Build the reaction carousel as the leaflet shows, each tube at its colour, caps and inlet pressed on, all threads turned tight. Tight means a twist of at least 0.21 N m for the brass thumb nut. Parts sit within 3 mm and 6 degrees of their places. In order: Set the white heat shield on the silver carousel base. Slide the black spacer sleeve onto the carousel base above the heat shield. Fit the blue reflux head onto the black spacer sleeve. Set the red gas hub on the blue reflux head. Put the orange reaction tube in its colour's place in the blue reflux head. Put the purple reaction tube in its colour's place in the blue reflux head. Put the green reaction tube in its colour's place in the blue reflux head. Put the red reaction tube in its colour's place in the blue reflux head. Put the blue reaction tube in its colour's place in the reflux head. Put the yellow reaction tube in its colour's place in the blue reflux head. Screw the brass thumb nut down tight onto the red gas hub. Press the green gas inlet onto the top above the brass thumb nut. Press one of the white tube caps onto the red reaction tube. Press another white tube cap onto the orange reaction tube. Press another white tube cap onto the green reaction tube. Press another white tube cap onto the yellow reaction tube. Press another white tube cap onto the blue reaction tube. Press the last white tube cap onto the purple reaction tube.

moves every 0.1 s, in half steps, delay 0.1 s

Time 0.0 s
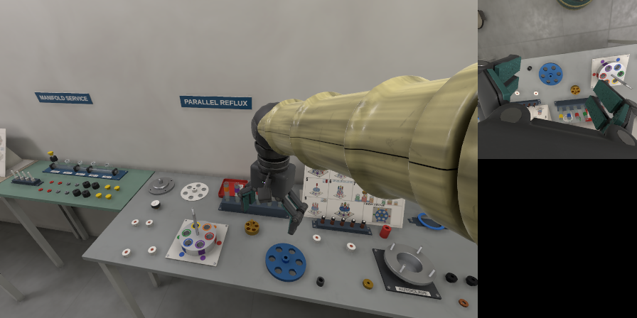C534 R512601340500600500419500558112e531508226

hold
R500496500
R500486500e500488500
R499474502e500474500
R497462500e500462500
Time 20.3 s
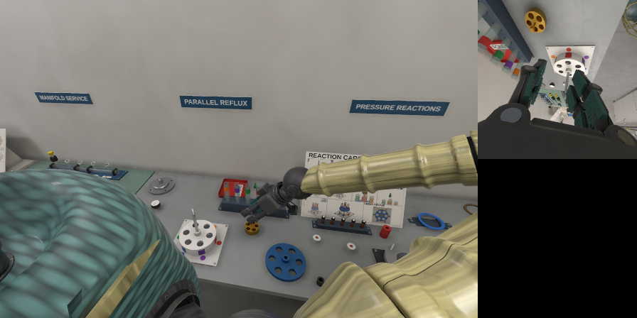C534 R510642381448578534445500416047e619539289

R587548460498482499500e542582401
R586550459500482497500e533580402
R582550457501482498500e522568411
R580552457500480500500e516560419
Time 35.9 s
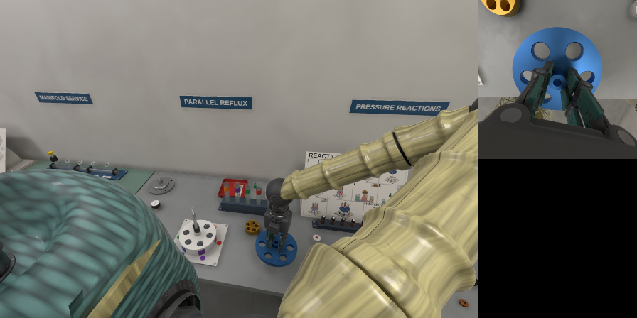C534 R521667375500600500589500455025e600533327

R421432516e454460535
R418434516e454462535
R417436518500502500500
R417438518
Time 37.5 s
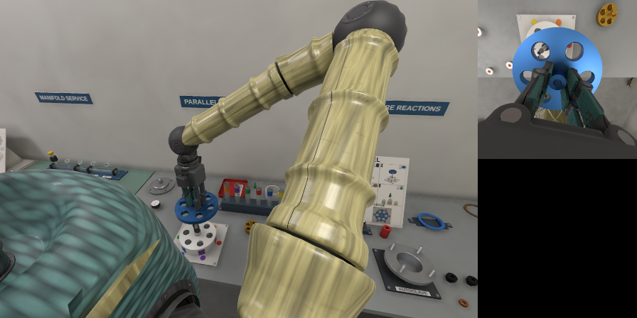C534 R455632388500600500588500453025e553512358

hold
hold
R487500518
R475502536
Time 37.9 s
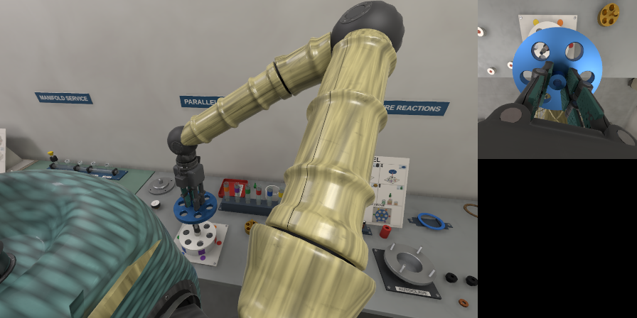C534 R455632388500600500588500453025e552513358

R469506544e472520527
R472512544
R482520527
R493528510
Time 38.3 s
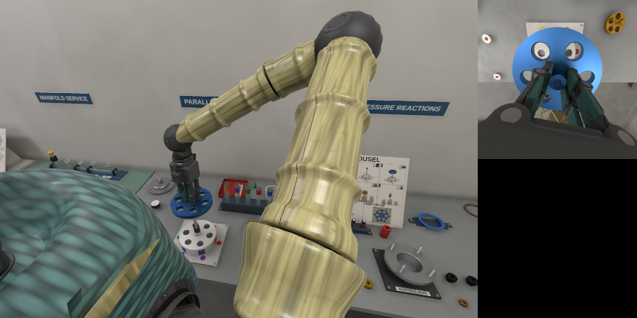C534 R449635398500600499588499453025e546517364

R498530499
R501528498
R501526498e497518510
R500530500
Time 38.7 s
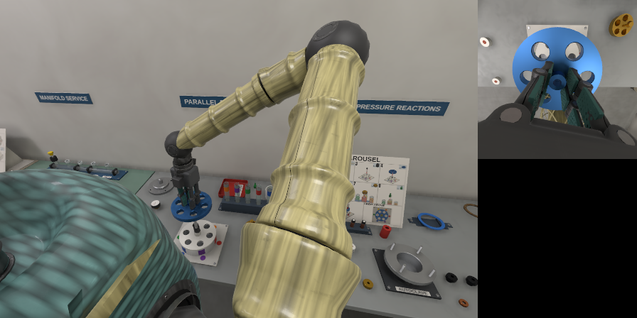C534 R449642398500600500588500453025e545520366

R500536500
R498544499
R500556497e488534519
R501568498e488544523
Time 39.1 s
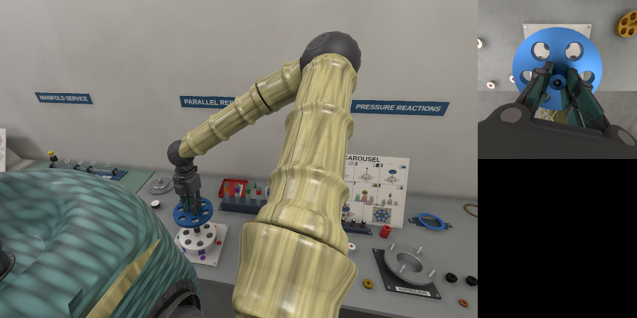C534 R448649398500600500588500453025e543524369

R500566500e486540522
R500556500e487532518
R500540497e489522512
R500524497e494516508
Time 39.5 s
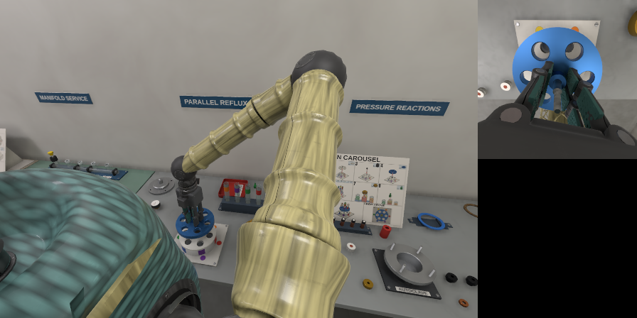C534 R448665398500600500588500453025e540534374

R500510500
R500500500
hold
hold
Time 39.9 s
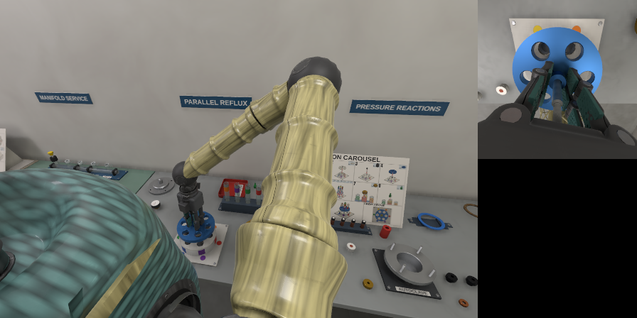C534 R449668398500600500588500453025e539535375

hold
R500500500500500500519
hold
hold
hold
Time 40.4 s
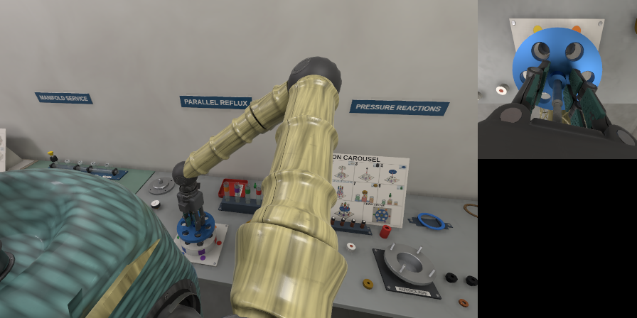C534 R449668398500600500588500453044e539535375

R498496499
R500474500
R500448500
R500418500e520452473
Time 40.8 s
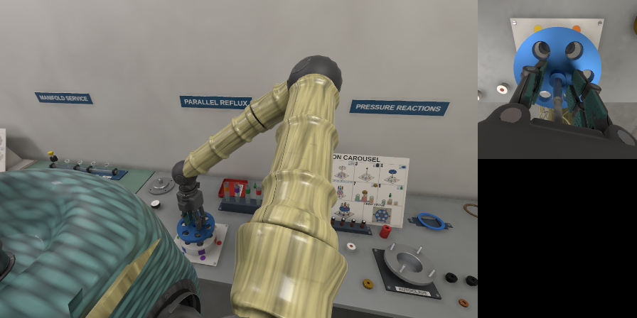C534 R449664398500600500588500453044e540531373

R501400498e528446466
R509392502e533442460
R523398502500502500500e541446456
R556424505500506500500e563462450
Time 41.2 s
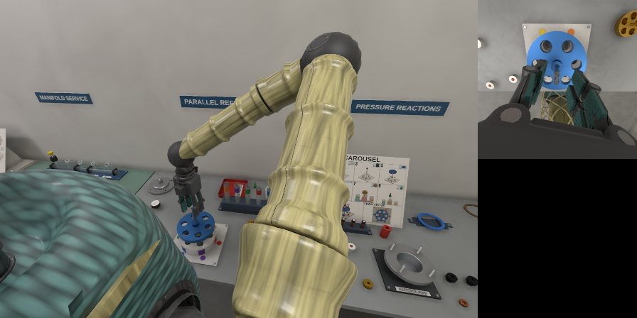C534 R450643398500600500588500453044e547519365

R591454508500510500500e581478446
R610478510498514499500e589492444
R613490510497516500500
R611498508498518499500
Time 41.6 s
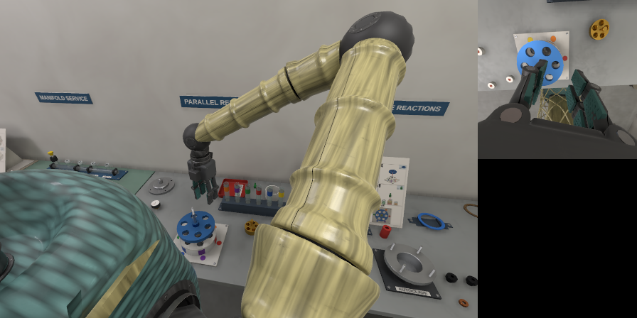C534 R469634400500600500584500446044e565516352

R611502506501518498500e575504444
R611506506500518500500e575512444
R612508507498518499500e570512443
R612510507500518497500e563512442
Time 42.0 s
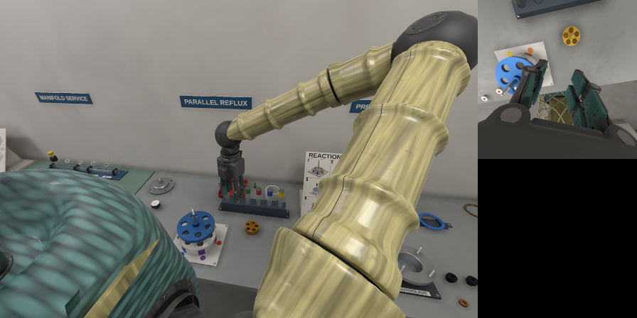C534 R490634401499600500577501436044e578517343

R611512506501518498506e562514441
R609512504501520498500e559516442
R610514503498520499500e555520444
R612516504498518499500e549520444
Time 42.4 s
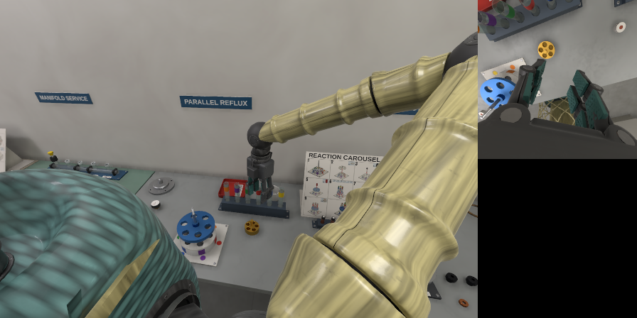C534 R518637402500600500566501425050e595522327

R611516506501518498500e546518445
R609516502501518498500e542520447
R609518502501518498500e538520449
R609520502498518499500e536524452
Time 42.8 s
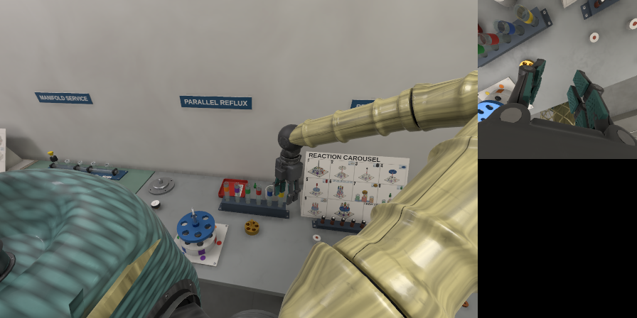C534 R542641402499600500555501416050e604527314

R609520502498518499500e534526455
R610522500501518498500e531526456
R608524499501518498500e528526459
R608524499500518497500e525526464
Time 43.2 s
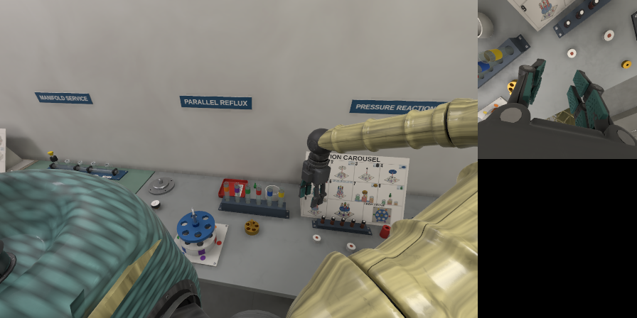C534 R566646402499600500543501410050e612533304

R608524499500520497500e522526467
R607526498501520498500e520526470
R607528498501518498500e518526473
R607530498501518498500e516528479
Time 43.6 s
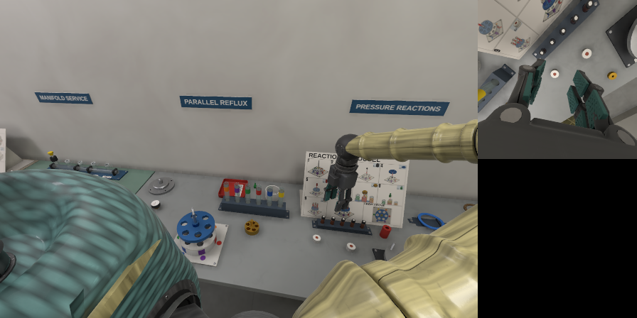C534 R590651402499600500530500404050e616539298

R605532496500518500500e515530484
R605534496500518500500e514530485
R605536494500518497500e510528490
R603540492500516497500e509532494
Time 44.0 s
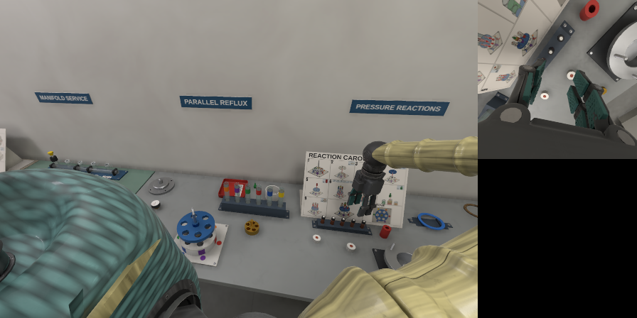C534 R610658401499600500518500402050e618544295

R598542493501514498500e508534499
R588544493501512498500e506532502
R575544494e504532508
R552534497501502498500
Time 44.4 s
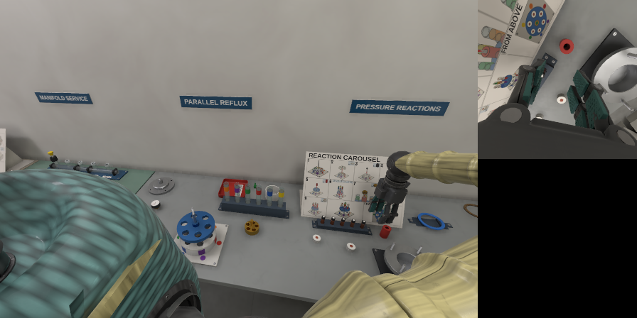C534 R634668399499600500507500400050e620553295

R531524498501502498500
R513512500
R503502500
hold
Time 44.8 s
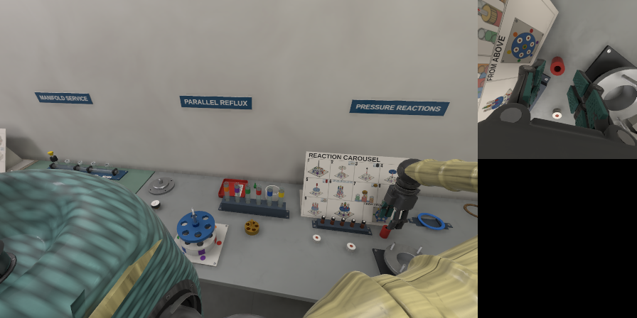C534 R641673398500600500505500400050e620555296

hold
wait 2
R497496500
R496496502
hold
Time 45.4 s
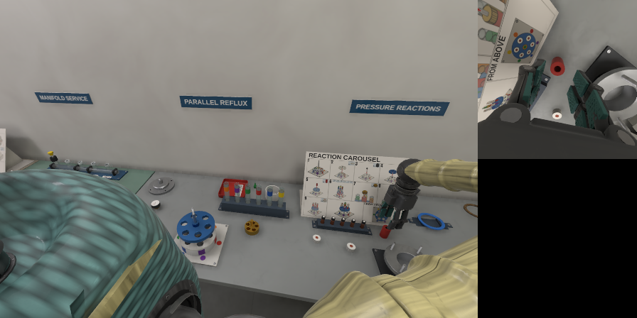C534 R640673398500600500506500400050e620555296

hold
hold
R503514500
R507530500
R506536502
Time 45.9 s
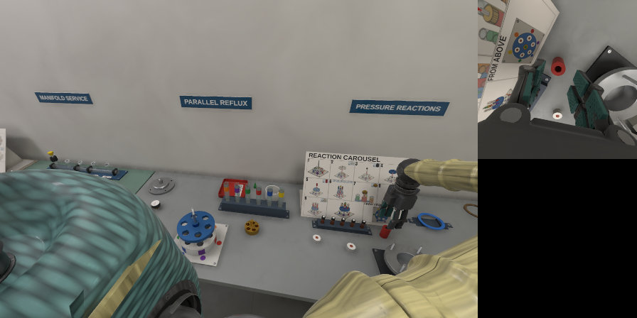C534 R641675398500600500506500400050e620557297

R503532502
R500534500
R497538498
R498534499e500520507
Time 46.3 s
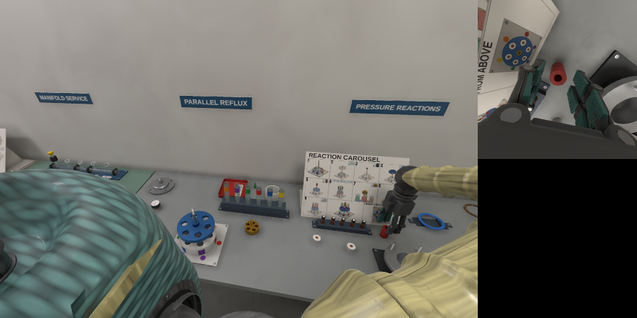C534 R642682399500600500506500400050e620559300

R500528500e500518507
R500514500e499508504
Re500502500
hold
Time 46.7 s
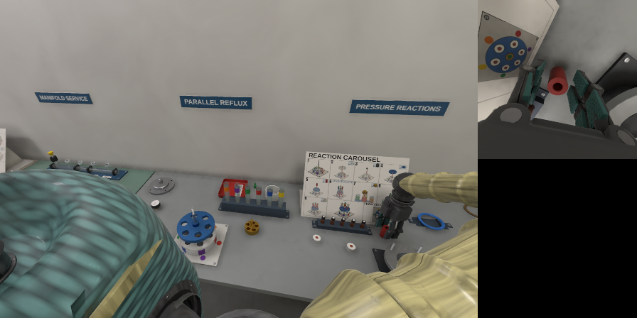C534 R642688399500600500506500400050e620563302

R497498500500500500464
hold
R498500499
hold
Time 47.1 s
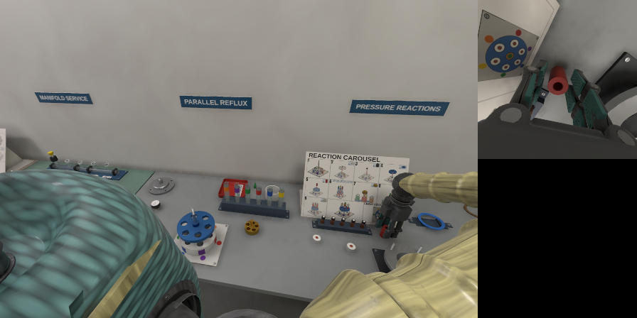C534 R642688399500600500506500400027e620563302

hold
hold
hold
R499474502
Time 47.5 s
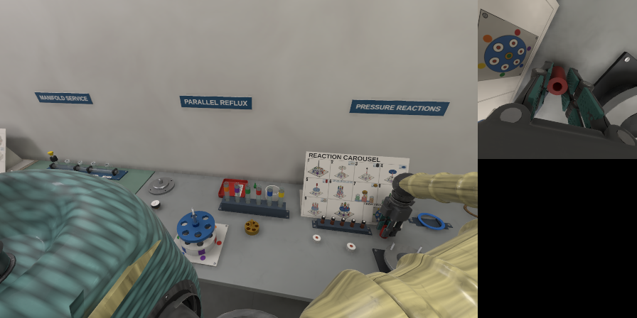C534 R642688399500600500506500400026e620563302

R499446502
R497416500500496500500e504462471
R496398499498494499500e505458464
R493388500498492499500e504456461
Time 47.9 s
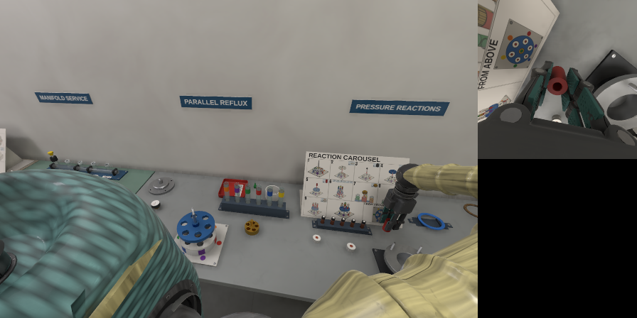C534 R641672399500600500508500400026e621555296

R487388500499488502500
R477390498499486502500
R464394495500484500500
R442406494498484499500e498462469
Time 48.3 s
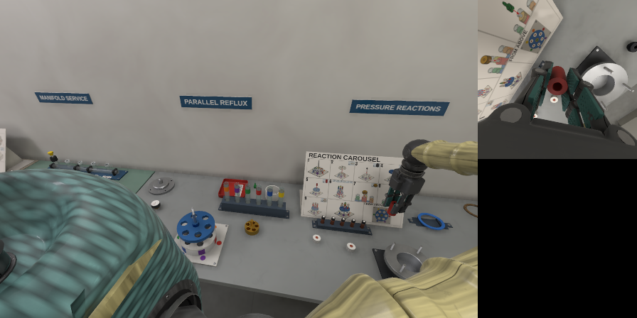C534 R637649398500600501518501402026e621545288

R423422492497484500500
R407448490499484502500
R396470489499484502500
R388486489499482502500e495482496
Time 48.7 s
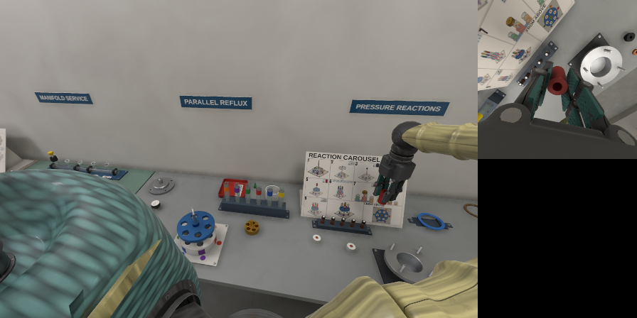C534 R618637396501600500529500404026e620539283

R386494492499482502500e496490505
R386504492499484502500e494490511
R386508492499484502500e491486518
R386510492499484502500e490488527
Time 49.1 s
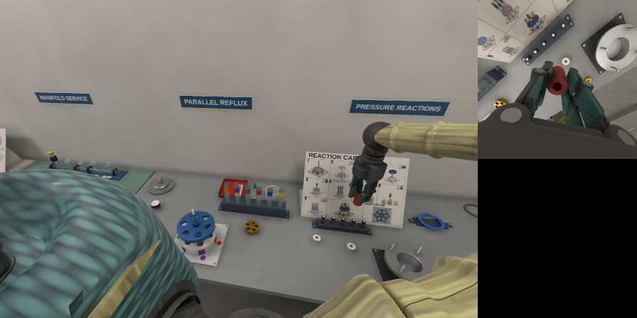C534 R594637394501600500541500409026e618536285

R388508493500484500500
R388510493502484501500
R386508495500484503500e482482541
R388508496499484502500e481484546
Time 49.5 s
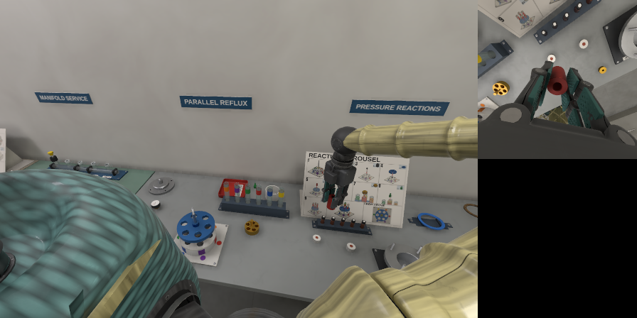C534 R570639393500600500552500414026e615532293

R388506496499484502500e476486555
R388506496499482502500e472482557
R388502496502482501500e467482560
R388500496502484501500e463482562
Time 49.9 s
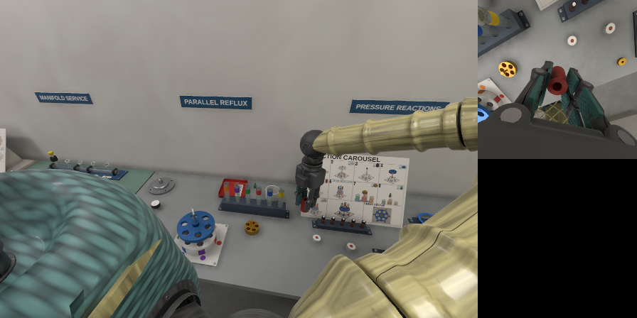C534 R546641392501600500562500422026e609528306

R387498498499484502500e460482567
R388496499499484502500e453480570
R387494500500484500500e450480570
R388490499502484501500e447482568
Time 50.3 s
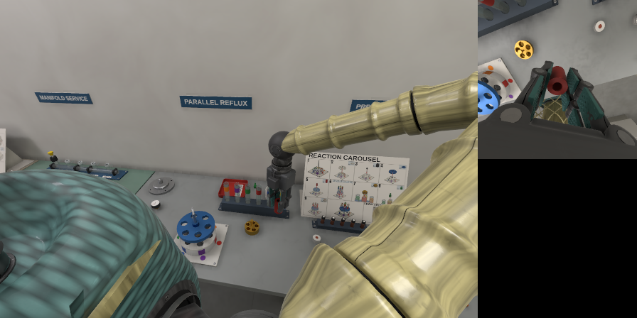C534 R522640392501600500571499430026e599523321

R388488499500484503500e442482567
R389486502499484502500e442486567
R390484503499484502500
R390482503500484500500
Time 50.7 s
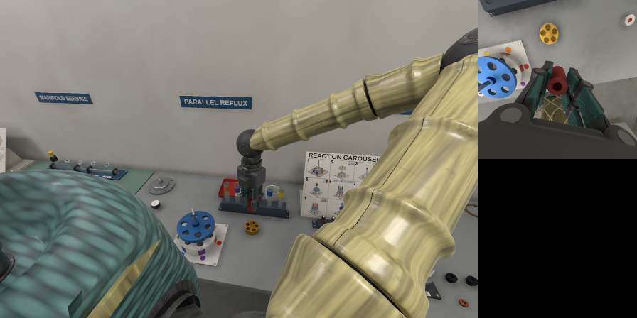C534 R498637392500600500579499439026e585519336

R390478503502484501500e428482559
R390476503502484501500e431490556
R392478504499484502500e426490555
R392478504499486502500e423490552
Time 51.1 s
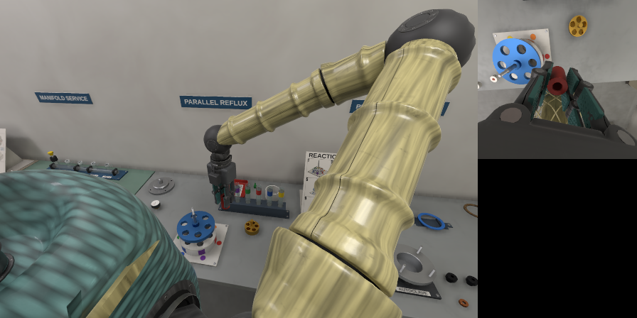C534 R475633393501600500586499449026e569515349

R392480504502488501500e423492550
R399484504502492501500
R412492504499494502500
R436500505
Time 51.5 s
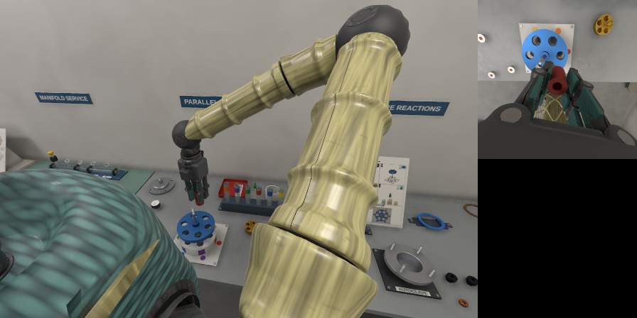C534 R453629394501600500589499455026e552514359

R458502503e468506519
R480502500
hold
R502500501502500501500
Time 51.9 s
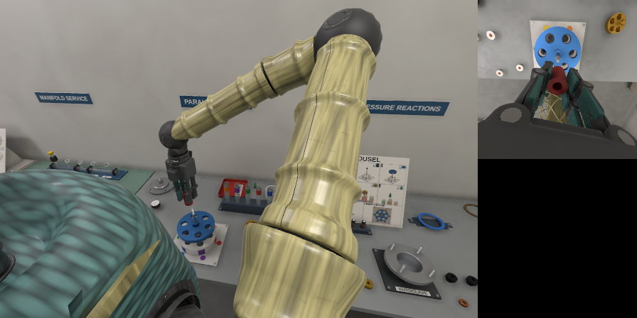C534 R447630394500600500589500455026e548514362

hold
hold
R500498500
hold
R501498498
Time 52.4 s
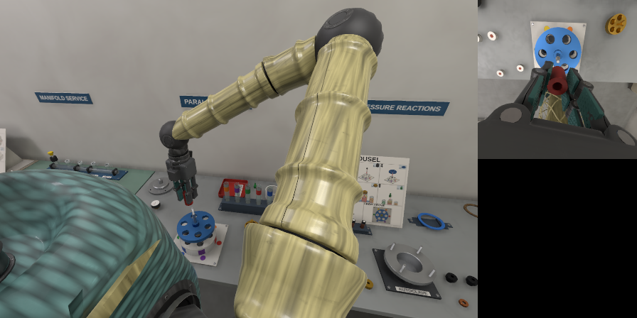C534 R448630394500600500589500455026e548514362

R501500498
hold
hold
hold
R503510512
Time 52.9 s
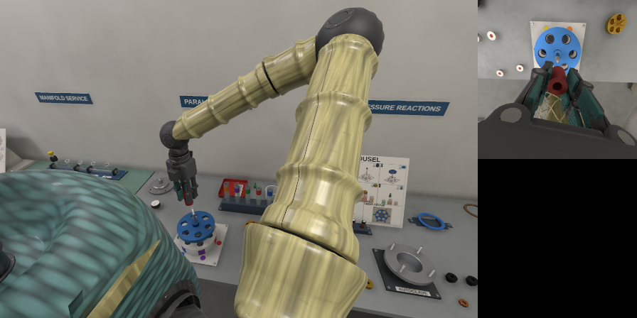C534 R448630394500600500589500455026e548514361

R505524524
R503532520
R500534507e495520514
R497532500e495520514
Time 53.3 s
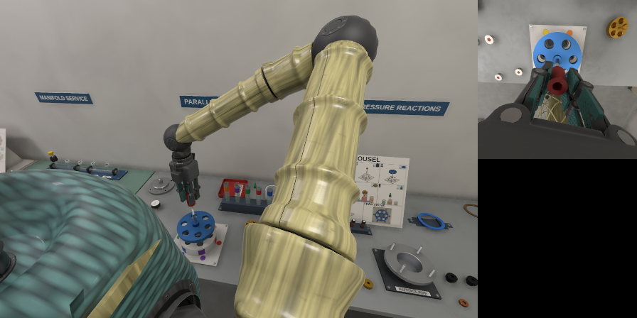C534 R449636398500600500589500455026e547518364

R498530499e493516512
R500532500e492516511
R500538500e490518513
R500542497e489522514
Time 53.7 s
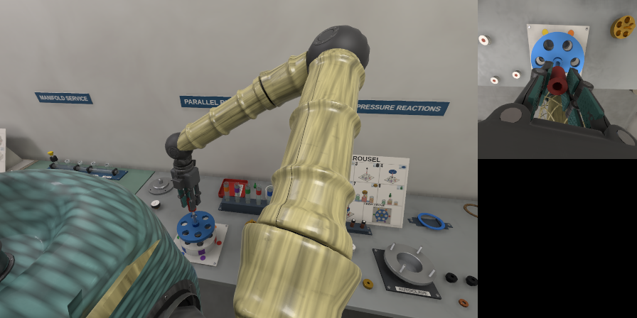C534 R448644398500600500589500455026e545522367

R500546500e488524516
R500552500e487528518
R498554499e488532519
R500544497e492526514
